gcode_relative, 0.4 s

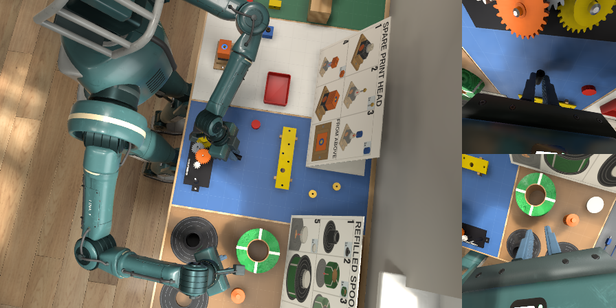R 379 -488 172, 29 17 -94, 50 -87 0, 24. L 354 -152 43, 39 -17 -90, 19 98 -11, 14. Base. Camera 382 -445 1368, -3 22 -98, 99 16 1

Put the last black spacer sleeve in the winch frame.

T2 G91 G1 X1.3 Y1.9 Z5.7 A-3.9 B11.8 C7.9 S8.0
